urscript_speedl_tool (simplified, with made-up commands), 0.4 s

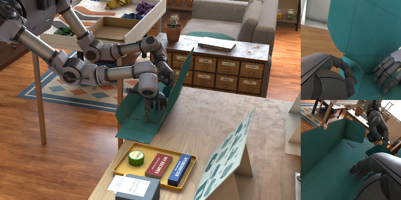R 23 927 1669, -1 100 5, 29 -5 96, 96, tips 14 -16 120, 26 106 124, 5 106 126, -16 106 122, -39 101 104. L 65 891 1863, -40 57 -72, -87 1 49, 0, tips 33 -78 95, 26 -110 121, 5 -40 64, -11 -37 59, -27 -36 54. Base. Camera 1781, 1 46 89, 100 -2 0

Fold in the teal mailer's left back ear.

right: speedl(in_tool([0.000, 0.000, 0.000, 0.00, 0.00, 0.00]), a=5)
right: rq_move(0)
right: set_thumb([0.004, -0.001, 0.001])
right: set_index([0.000, 0.000, 0.000])
right: set_middle([0.000, 0.000, 0.000])
right: set_ring([0.000, 0.000, 0.000])
right: set_little([0.000, 0.000, 0.000])
left: speedl(in_tool([0.007, -0.093, 0.102, 0.28, -0.51, 0.29]), a=5)
left: rq_move(255)
left: set_thumb([0.000, 0.000, 0.000])
left: set_index([0.000, 0.000, 0.000])
left: set_middle([0.000, 0.000, 0.000])
left: set_ring([0.000, 0.000, 0.000])
left: set_little([0.000, 0.000, 0.000])
set_base([0.000, 0.000, 0.000])
